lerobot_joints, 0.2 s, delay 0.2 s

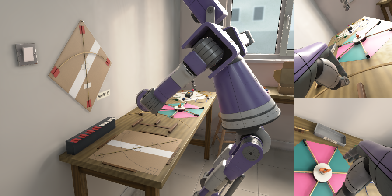R joints 83 109 -91 124 -139 40 -110, 335 -484 195, 0 0 -100, 89 -45 0, 96, tips 15 -12 123, 21 106 124, 4 106 125, -13 107 122. L joints 67 8 -74 70 82 -32 -42, 458 -184 71, 3 -34 -94, -19 92 -34, 0, tips 15 -40 124, 16 -54 126, 6 -45 65, -11 -42 57. Torso joints 467. Base. Camera -157 1078 561, 46 -85 -27, -88 -47 -2
{"right_j1.pos": 83.3, "right_j2.pos": 109.3, "right_j3.pos": -91.2, "right_j4.pos": 124.2, "right_j5.pos": -138.8, "right_j6.pos": 40.2, "right_j7.pos": -110.0, "right_grip.pos": 100, "right_thumb_x.pos": 14.9, "right_thumb_y.pos": -12.0, "right_thumb_z.pos": 123.1, "right_index_x.pos": 21.1, "right_index_y.pos": 105.7, "right_index_z.pos": 124.2, "right_middle_x.pos": 4.0, "right_middle_y.pos": 106.4, "right_middle_z.pos": 125.3, "right_ring_x.pos": -12.5, "right_ring_y.pos": 106.7, "right_ring_z.pos": 121.6, "left_j1.pos": 66.9, "left_j2.pos": 8.5, "left_j3.pos": -73.8, "left_j4.pos": 70.0, "left_j5.pos": 82.2, "left_j6.pos": -32.1, "left_j7.pos": -41.6, "left_grip.pos": 0, "left_thumb_x.pos": 14.8, "left_thumb_y.pos": -39.6, "left_thumb_z.pos": 124.4, "left_index_x.pos": 16.2, "left_index_y.pos": -53.8, "left_index_z.pos": 126.1, "left_middle_x.pos": 6.3, "left_middle_y.pos": -44.5, "left_middle_z.pos": 64.7, "left_ring_x.pos": -10.6, "left_ring_y.pos": -42.1, "left_ring_z.pos": 57.0, "t1.pos": 466.8, "forward.pos": 0.0, "left.pos": 0.0, "turn_left.pos": 0.0}

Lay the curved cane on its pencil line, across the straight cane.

{"right_j1.pos": 83.3, "right_j2.pos": 109.3, "right_j3.pos": -91.2, "right_j4.pos": 124.2, "right_j5.pos": -138.8, "right_j6.pos": 40.2, "right_j7.pos": -110.0, "right_grip.pos": 100, "right_thumb_x.pos": 14.9, "right_thumb_y.pos": -12.0, "right_thumb_z.pos": 123.1, "right_index_x.pos": 21.1, "right_index_y.pos": 105.6, "right_index_z.pos": 124.3, "right_middle_x.pos": 3.9, "right_middle_y.pos": 106.3, "right_middle_z.pos": 125.3, "right_ring_x.pos": -12.6, "right_ring_y.pos": 106.7, "right_ring_z.pos": 121.6, "left_j1.pos": 64.2, "left_j2.pos": 14.6, "left_j3.pos": -73.8, "left_j4.pos": 80.0, "left_j5.pos": 64.4, "left_j6.pos": -28.6, "left_j7.pos": -20.2, "left_grip.pos": 0, "left_thumb_x.pos": 15.8, "left_thumb_y.pos": -48.6, "left_thumb_z.pos": 121.4, "left_index_x.pos": 18.1, "left_index_y.pos": -43.7, "left_index_z.pos": 122.5, "left_middle_x.pos": 6.3, "left_middle_y.pos": -44.5, "left_middle_z.pos": 64.6, "left_ring_x.pos": -10.7, "left_ring_y.pos": -42.1, "left_ring_z.pos": 56.9, "t1.pos": 466.8, "forward.pos": -0.2, "left.pos": -0.2, "turn_left.pos": 0.0}
